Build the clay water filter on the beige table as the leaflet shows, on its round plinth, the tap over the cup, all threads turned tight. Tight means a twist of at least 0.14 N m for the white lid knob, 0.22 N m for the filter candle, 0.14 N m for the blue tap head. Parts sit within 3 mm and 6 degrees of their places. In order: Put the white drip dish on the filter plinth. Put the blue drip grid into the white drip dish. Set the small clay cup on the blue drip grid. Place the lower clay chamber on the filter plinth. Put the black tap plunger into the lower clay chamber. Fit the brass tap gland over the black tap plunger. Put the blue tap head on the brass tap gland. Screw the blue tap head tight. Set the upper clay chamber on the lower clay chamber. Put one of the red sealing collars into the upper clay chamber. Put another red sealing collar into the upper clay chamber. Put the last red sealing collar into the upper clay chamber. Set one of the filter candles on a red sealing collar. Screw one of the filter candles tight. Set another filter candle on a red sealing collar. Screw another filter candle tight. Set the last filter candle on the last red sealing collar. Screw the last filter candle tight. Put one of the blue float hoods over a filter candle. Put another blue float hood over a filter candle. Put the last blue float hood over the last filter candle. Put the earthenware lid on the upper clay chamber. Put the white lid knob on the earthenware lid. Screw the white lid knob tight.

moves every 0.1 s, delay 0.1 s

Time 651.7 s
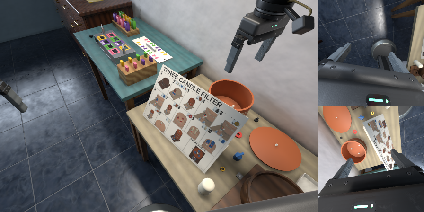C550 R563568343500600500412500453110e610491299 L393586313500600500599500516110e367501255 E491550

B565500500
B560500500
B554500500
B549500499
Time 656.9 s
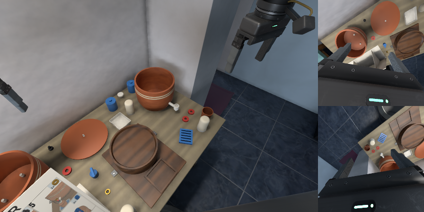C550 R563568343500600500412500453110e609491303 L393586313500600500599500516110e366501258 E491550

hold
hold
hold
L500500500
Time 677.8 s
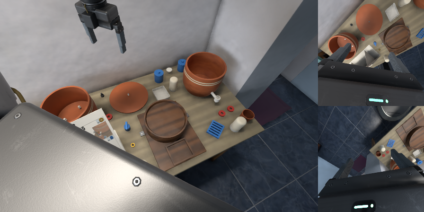C557 R616566291500600500401500511110e632489231 L459584362500600500591500458110e406499332 E526557

hold
hold
B502500501
B512500504
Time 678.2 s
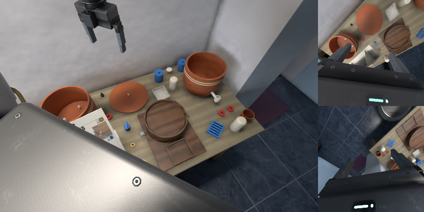C557 R616565291500600500401500511110e632489231 L458583362500600500591500458110e406499332 E526557

B528500508
B542500513
B548501515
B546501515
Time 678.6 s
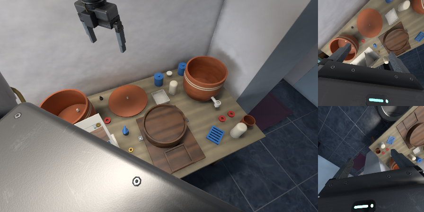C557 R617565292501600500401501511110e633489233 L459583362500600501591500458110e406499334 E526557

B537500511
B521500506
B506500508
B499500519
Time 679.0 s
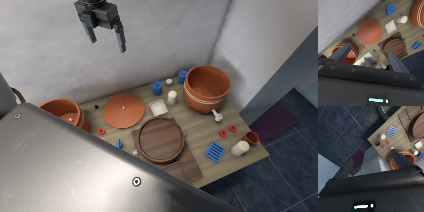C558 R616566291500600499401500511110e631488229 L458584361500600499591500458110e405498330 E526557

B499500533
R498500502 L498501501 B500500540
R499501506 B500500534
B500500517
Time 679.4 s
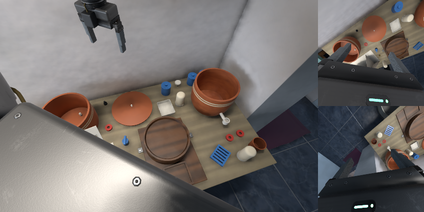C557 R616565292500600500401500511110e632489232 L458583362500600500591500458110e406499333 E526557

R501499497
hold
L503498498
hold
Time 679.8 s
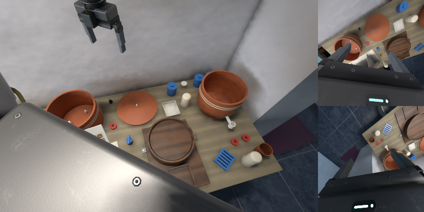C557 R616565291500600500401500511110e632488232 L458583362500600500591500458110e406499332 E526557

hold
hold
hold
hold
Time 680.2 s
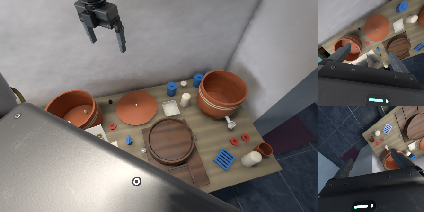C558 R616565291500600500401500511110e632488231 L459584362500600500591500458110e406498332 E526557

hold
hold
hold
B500500506
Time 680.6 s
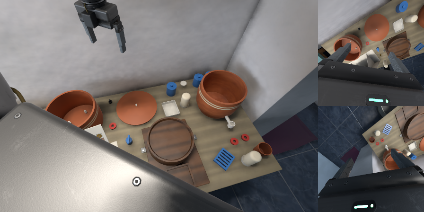C557 R616565291500600500401500511110e632488231 L458583362500600500591500458110e406499332 E526557

B500500516
B500500529
L498500500 B500500541
R498499502 B500500552
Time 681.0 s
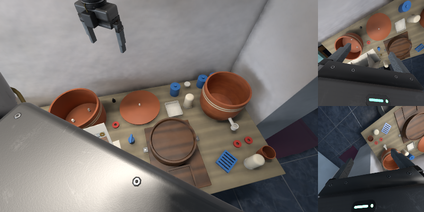C557 R616565291500600500401500511110e632489232 L458583362500600500591500458110e405499332 E526557

B500500561
R498500501 L498500500 B500500567
R499500500 L499500499 B500500573
B500500575
